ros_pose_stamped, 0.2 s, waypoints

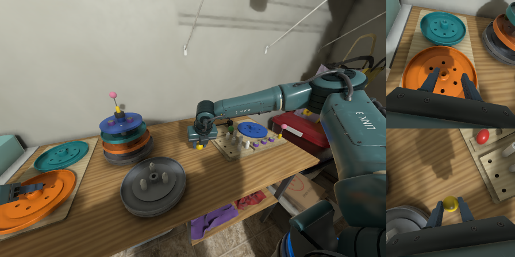R 518 -224 90, 34 -7 -94, -20 -98 0, 34. L 539 375 79, 69 -14 -70, -20 -98 0, 52. Base. Camera 112 -33 464, 78 -31 -54, -37 -93 0
right_pose: {position: {x: 0.5181, y: -0.2243, z: 0.0903}, orientation: {x: 0.979, y: -0.101, z: 0.176, w: 0.017}}
right_gripper: {position: 0.0345}
left_pose: {position: {x: 0.5388, y: 0.3750, z: 0.0788}, orientation: {x: 0.919, y: -0.092, z: 0.382, w: 0.039}}
left_gripper: {position: 0.0523}
base: {forward: 0.0000, left: 0.0000, turn_left: 0.000}

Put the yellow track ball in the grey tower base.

right_pose: {position: {x: 0.4889, y: -0.1759, z: 0.0954}, orientation: {x: 0.977, y: -0.123, z: 0.172, w: 0.020}}
right_gripper: {position: 0.0307}
left_pose: {position: {x: 0.5387, y: 0.3749, z: 0.0788}, orientation: {x: 0.919, y: -0.092, z: 0.382, w: 0.040}}
